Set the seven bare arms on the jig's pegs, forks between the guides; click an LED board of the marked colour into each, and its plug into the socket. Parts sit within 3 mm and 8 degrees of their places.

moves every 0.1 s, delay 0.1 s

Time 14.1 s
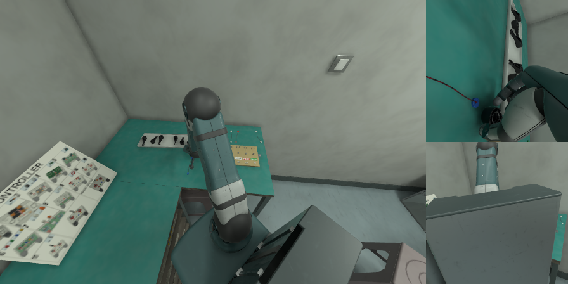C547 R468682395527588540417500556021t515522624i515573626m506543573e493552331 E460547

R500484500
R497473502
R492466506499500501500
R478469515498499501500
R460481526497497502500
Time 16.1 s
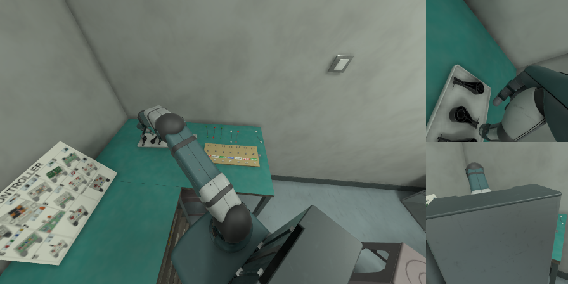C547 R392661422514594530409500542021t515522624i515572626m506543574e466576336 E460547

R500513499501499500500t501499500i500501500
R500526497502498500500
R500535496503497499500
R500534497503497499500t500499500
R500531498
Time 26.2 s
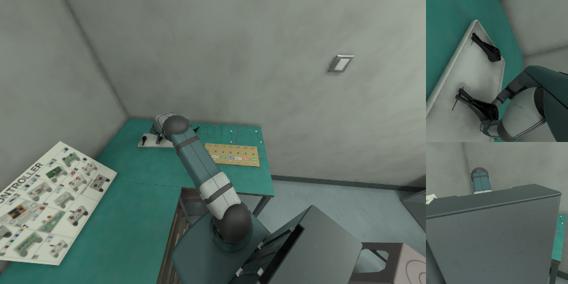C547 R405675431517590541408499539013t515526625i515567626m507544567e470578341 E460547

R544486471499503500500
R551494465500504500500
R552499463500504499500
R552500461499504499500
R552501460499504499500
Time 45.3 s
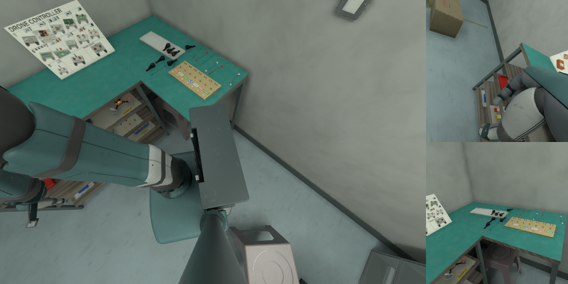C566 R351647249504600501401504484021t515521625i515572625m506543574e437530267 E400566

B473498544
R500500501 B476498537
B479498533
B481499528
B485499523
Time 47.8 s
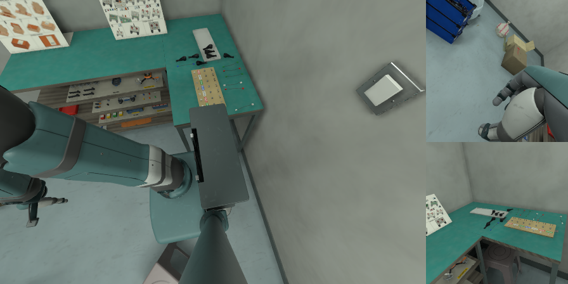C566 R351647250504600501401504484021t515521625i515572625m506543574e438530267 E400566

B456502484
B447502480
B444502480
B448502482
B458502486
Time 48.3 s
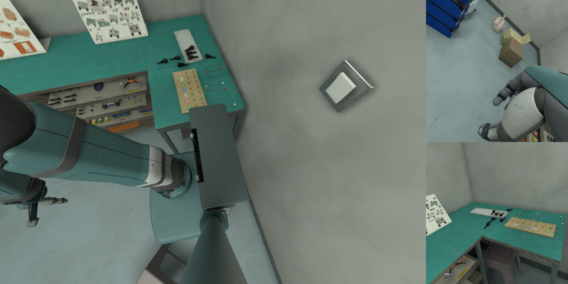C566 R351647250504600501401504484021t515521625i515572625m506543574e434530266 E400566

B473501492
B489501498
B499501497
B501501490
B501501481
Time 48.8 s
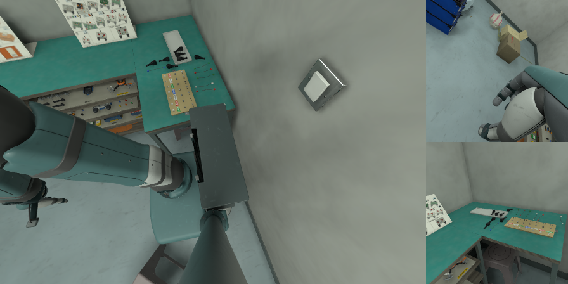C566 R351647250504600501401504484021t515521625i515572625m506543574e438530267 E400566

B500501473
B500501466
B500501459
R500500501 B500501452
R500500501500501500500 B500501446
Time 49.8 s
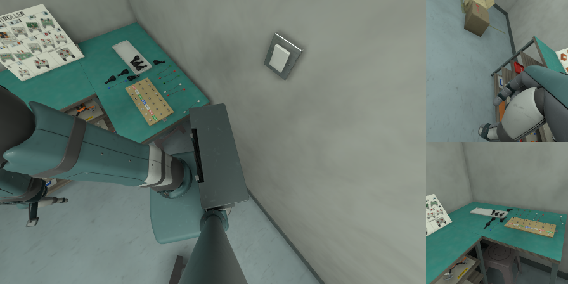C566 R351647250504600500401504485021t515521625i515572625m506543574e437530266 E400566

R500500501 B500501419
B501501417
B501501415
B501501414
B500501413
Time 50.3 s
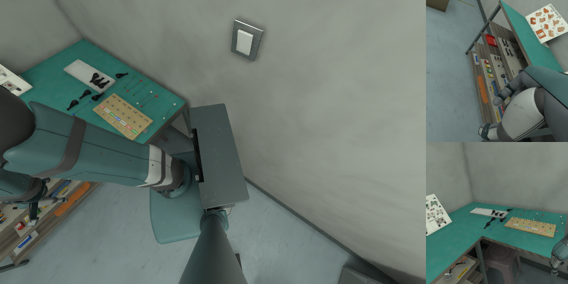C566 R351647250504600501401504485021t515521625i515572625m506543574e437530267 E400566

B500501413
B500501416
B501501417
B501501419
B501501421
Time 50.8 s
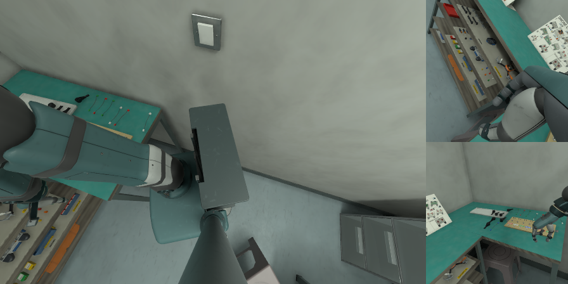C566 R351647250504600500401504485021t515521625i515572625m506543574e437530266 E400566

B501501426
B501502430
B501502435
R500500500 B501502440
B501502446
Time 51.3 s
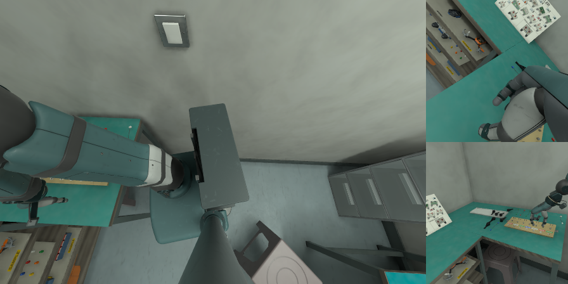C566 R351647250504600500401504485021t515521625i515572625m506543574e437530267 E400566

B501502453
R500500500 B501502460
B501502467
R500500499 B501502474
B501502481
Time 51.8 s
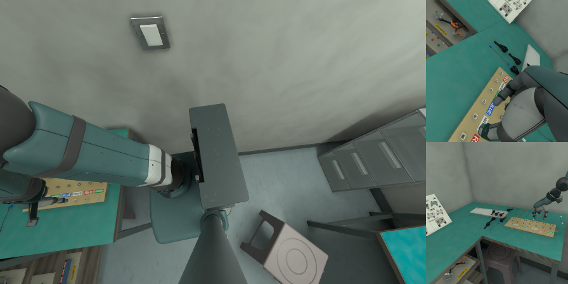C566 R351647250504600500401504485021t515521625i515572625m506543574e437530267 E400566

B501502488
R500500500500500500500
hold
hold
B502500500
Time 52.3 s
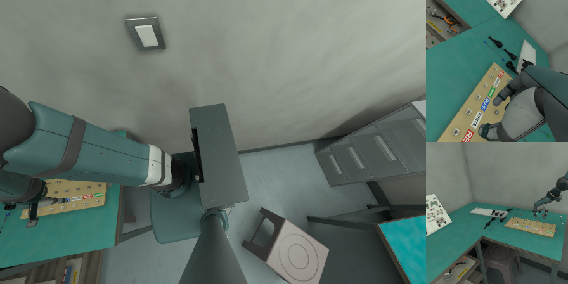C566 R351647250504600500401504485021t515521625i515572625m506543574e437530267 E400566

B512500500
B528500499
B542500494
B549499490
B546499490
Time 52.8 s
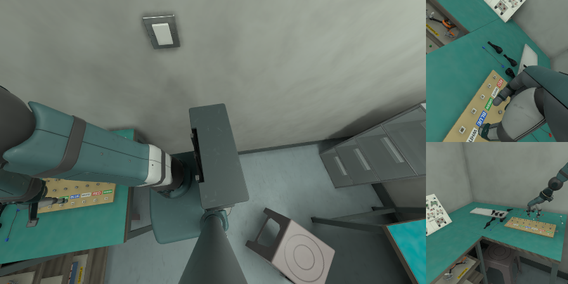C566 R351647250504600500401504485021t515521625i515572625m506543574e440530268 E400566

B536499492
B519499493
hold
hold
hold
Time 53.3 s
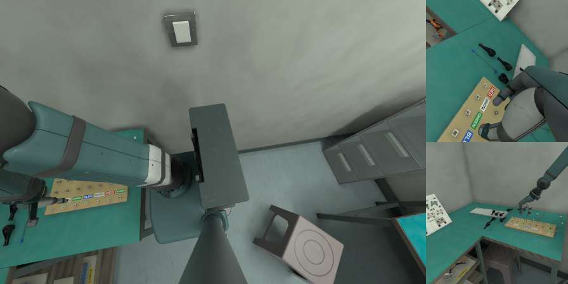C566 R351647250504600500401504485021t515521625i515572625m506543574e436530267 E400566

hold
hold
hold
hold
hold
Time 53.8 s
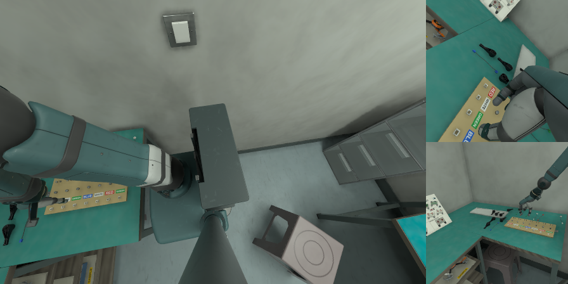C566 R351647250504600500401504485021t515521625i515572625m506543574e437530267 E400566

hold
B500500500
E509498
E529494
E559488
E591482
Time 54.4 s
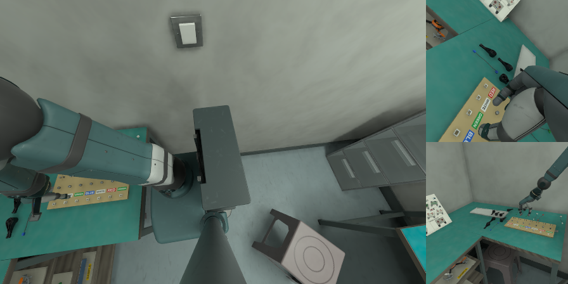C565 R352647259504600500400504491021t515521625i515572625m506543574e439530271 E404565

E620476
E642472
E656469
E662468
E658469
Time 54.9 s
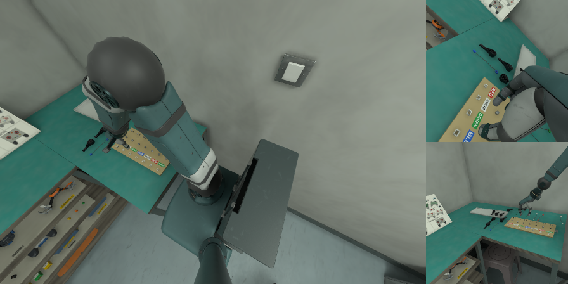C558 R400649344503600498417504555021t515521625i515572625m506543574e475532299 E442558

E645471
E623476
E594481
E560488
hold
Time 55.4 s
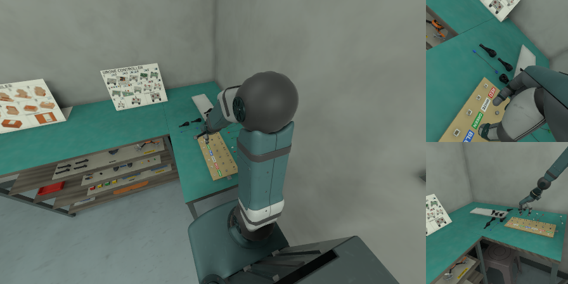C550 R498652381501600496473504596021t515521625i515572625m506543574e526535298 E483550

hold
hold
hold
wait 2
R499502514500501500500t500499500i500501500
R497505530
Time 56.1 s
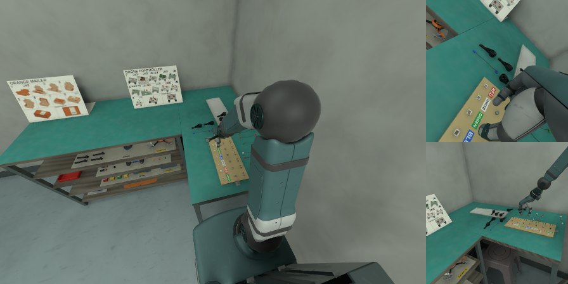C549 R505652381501600496477504597021t515521625i515572625m506543574e529535296 E486549

R496509549501502501500
R497511560501503501500
R498511566502504501500
R499511568502504502500
R500511568502504502500
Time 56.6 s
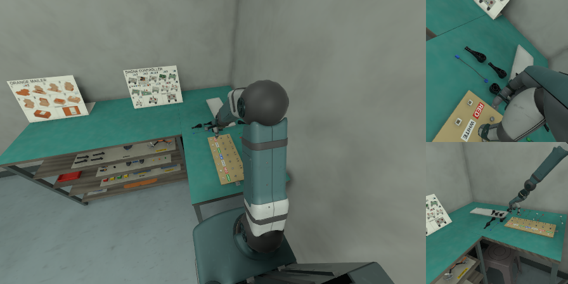C549 R503657410499600497482502598022t515521625i515573625m506543574e525548320 E486549

R501510564502504501500
R502508552502503501500
R503506538502502501500
R502503521
hold
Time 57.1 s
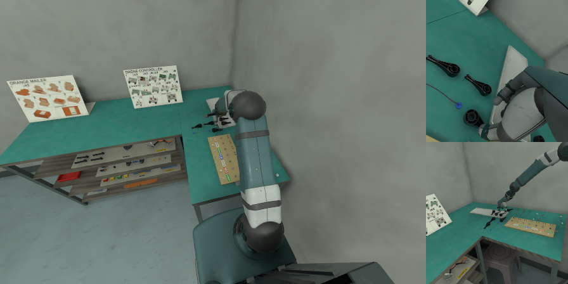C549 R503662436497600499487501599022t515521625i515573625m506543574e524563335 E486549

hold
hold
hold
R498510499
R496521497
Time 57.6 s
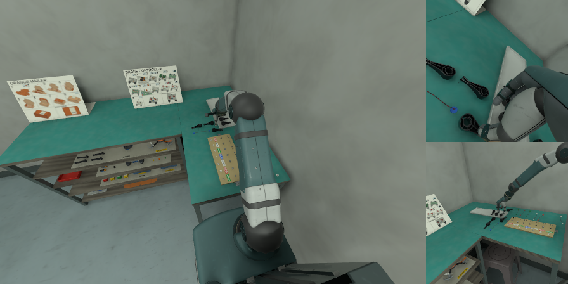C549 R503662437497600500487500599022t515521625i515573625m506543574e524563336 E486549

R495530497500499500500
R495532497
R497527498
R499520499
R500511500
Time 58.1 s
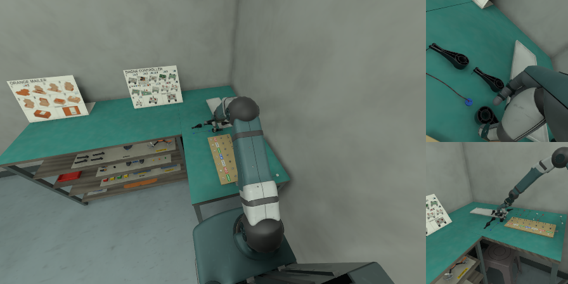C549 R501675436497600500486500599022t515521625i515573625m506543574e523569340 E486549

hold
R500500500
hold
Rt500506500i500495500
hold
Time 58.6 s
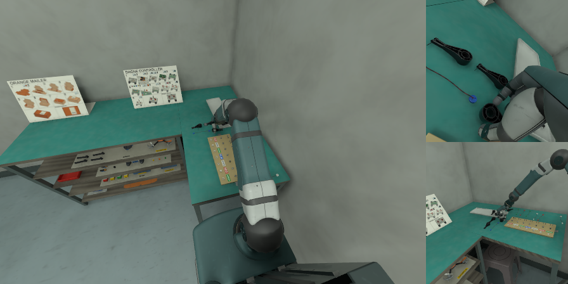C549 R501678436497600500486500599021t515521625i515573626m506543574e522570341 E486549

R500500501i500495500
R500501503t500505500i500495500
R499502504t500504500i500495500
R499502504t500499500i500494500
R500502504t500503499i500497499m500500499
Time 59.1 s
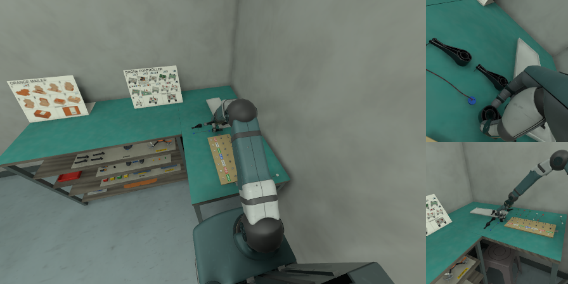C549 R500678437497600500486500599014t515526625i515566626m506543574e522571342 E486549

R500503504t500507498i500496498m500500497
R500503503
Ri500497499m500500497
Rm500500497
Rm500500497
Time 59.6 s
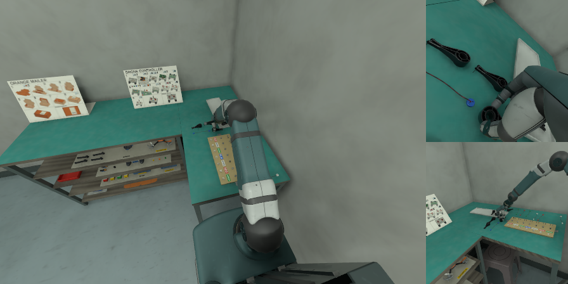C549 R500679438497600500486500599013t515526624i515565625m506544571e522572342 E486549

Rm500500497
R500501501
R500491501m500500498
R501479498
R508472486498498497500i501497500
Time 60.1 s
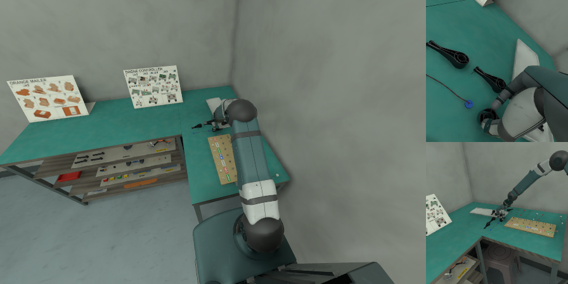C549 R500676438497600499486500599007t515531623i515563624m506544567e522571341 E486549

R517473472496495495500
R522483462495493493500t500500501i500499501m500500508
R515493472496495495500t500500501i500498501
R506499488t500501501i500497500m500500506
Rt500503501i500495500
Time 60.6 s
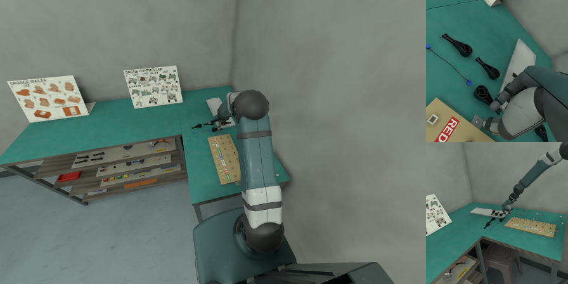C549 R508667426505600495479506598005t515532624i516561626m506543574e525559333 E486549

Rt500504500i500495500
Rt500504500i500496500
Rt500505500i501495500
Rt500504500i501495500
R498497505501501501500t500489500i499511500
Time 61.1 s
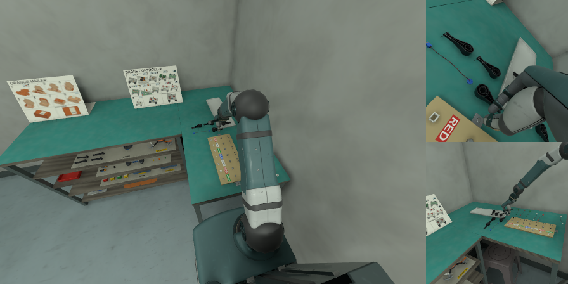C549 R508667425505600494479507598000t515537624i516554626m506543574e526558332 E486549

R493492517503504503500t500482500i499520500
R490488527504505505500
R489487530504506505500
R491489524503505504500
R495495512
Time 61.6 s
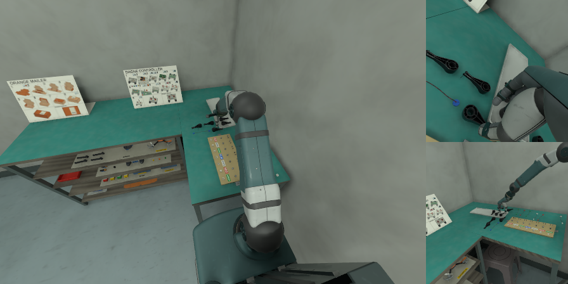C549 R503662437498600499487501599022t515521624i516573626m506543574e524563336 E486549

R498499503501501501500
hold
hold
R498512500500499500500
R495525499
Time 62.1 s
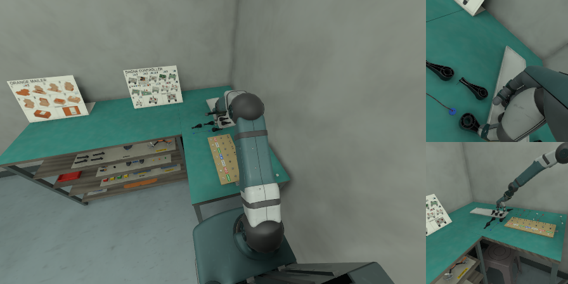C549 R503663438497600500488500599023t515520624i516574626m506543574e524564337 E486549

R494534499500499500500
R495534499
R497529499500499500500
R499522500
R500513500
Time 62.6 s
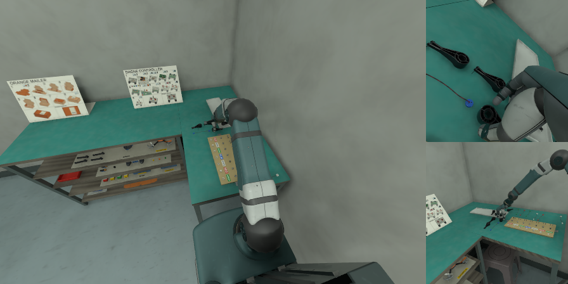C549 R500679438497600499486500599023t515520624i516574626m506543574e522572342 E486549

hold
hold
hold
Rt500506500i500493500
hold
Rt500506500i500493499
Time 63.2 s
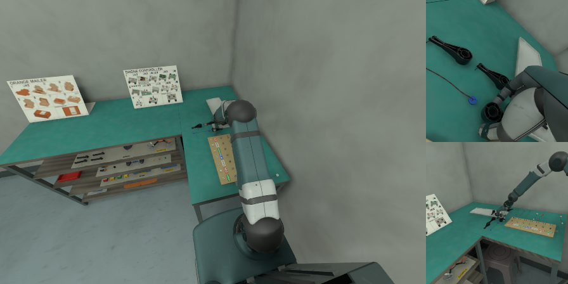C549 R500680438497600499486500599019t515523625i516571626m506543574e522572342 E486549

Rt500505500i500493499
Rt500502499i500495499
Rt500505499i500493499m500500497
hold
Rt500507499m500500497
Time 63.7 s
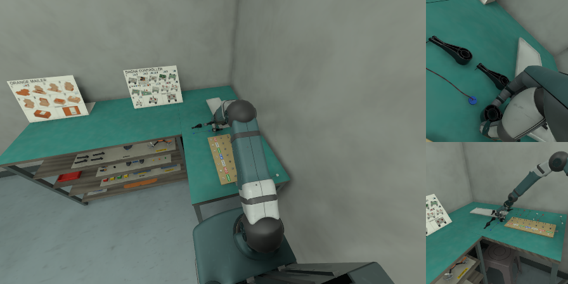C549 R501680438497600499486500599015t515525624i515566626m506543573e522572342 E486549

Rm500500497
hold
Rm500500497
R500498500
R500487500
R502475497m500501498
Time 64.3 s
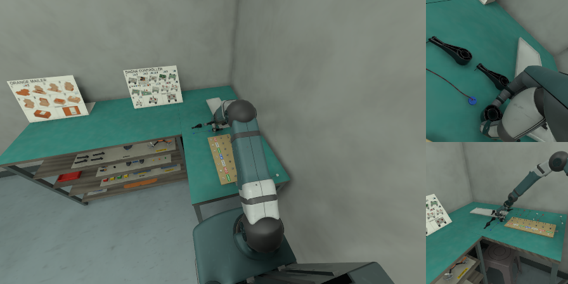C549 R500678437497600499486500599014t515525625i515566626m507544568e522571341 E486549

R509470485498498497500
R517472471496496495500
R524482458494494493500
R526495454493493493500
R519510466494495495500
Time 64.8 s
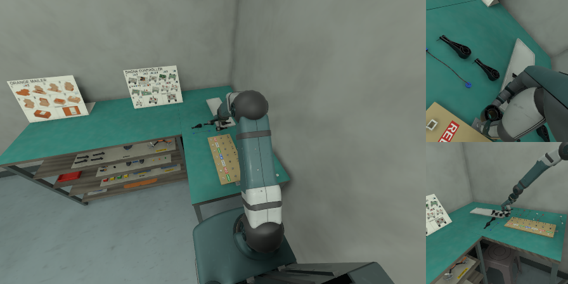C549 R510667422506600493479508597015t515525625i515566626m507545566e526557331 E486549

R510519482497497497500
R503515494
R501506498
R500500499499500500500
R500500500
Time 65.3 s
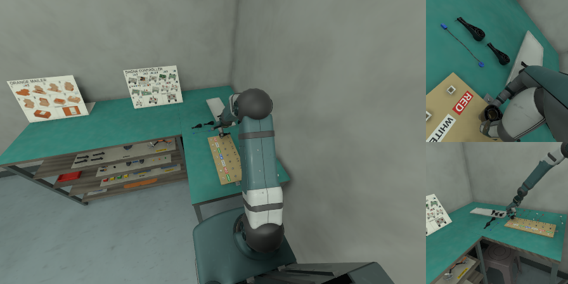C549 R513672417509599491477511597015t515525625i515566626m507545566e527557331 E486549

hold
R500501500
R500505500
R501509500
R501510500
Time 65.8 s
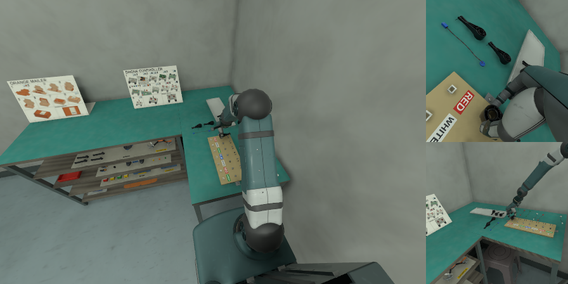C549 R513674417509599490477512597015t515525625i515566626m507545566e527557332 E486549

R501508500
R501507500
R502507500500501500500
R502506500
hold
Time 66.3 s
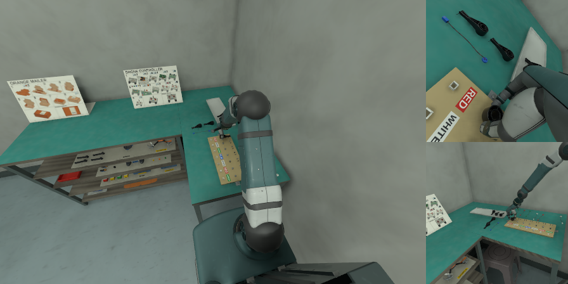C549 R513677417509599490478511597014t515525625i515566626m507545566e527559333 E486549

hold
R499499500
R497495500500499500500
R497495500
hold
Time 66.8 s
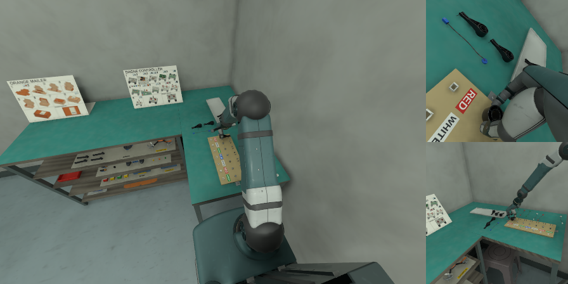C549 R512676417509599490477511597014t515525625i515566626m507545566e527559333 E486549

hold
hold
R500503501498501500500
R499505501497501500500
R499506501498501500500
R500506500
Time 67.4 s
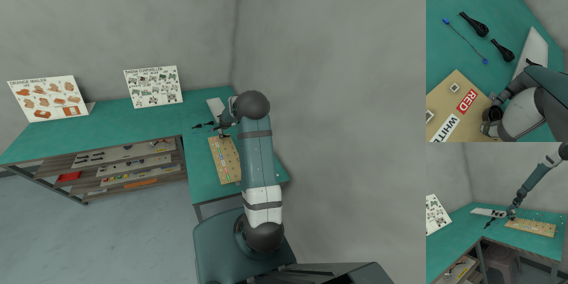C549 R512677417508599488478514596014t515525625i515566626m507545566e526560334 E486549

hold
R500503499
R500501499
hold
hold
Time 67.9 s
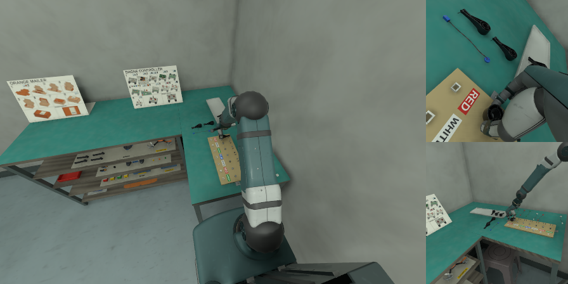C549 R512678417508599488478514597014t514526624i515567626m507545566e526561334 E486549

R500500500500502501500
R500500500500503502500
R501500500499504502500
R501500500499504502500
R500500500499504502500i501492498
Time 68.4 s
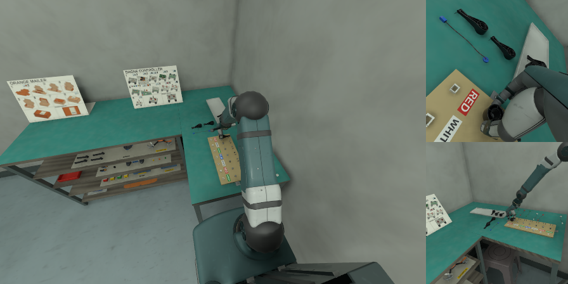C549 R512678418506599487481514597014t514526624i515567626m507545566e527561334 E486549

R500501500
hold
hold
hold
Rt500502499i501496499
Rt500499500i500499500
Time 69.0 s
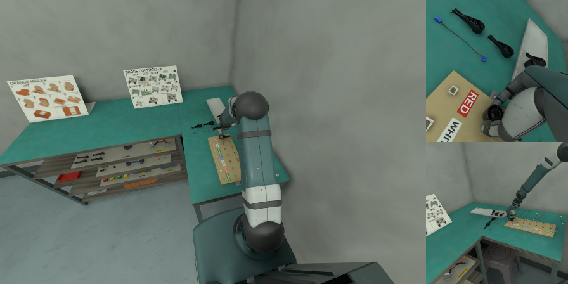C549 R512679418504599486484514598014t514526624i515566626m507545566e527561335 E486549

Rt500498500i500502500
Rt500496500i500504500
Rt500496500i500505500
Rt500498500i500504500
Ri500504500
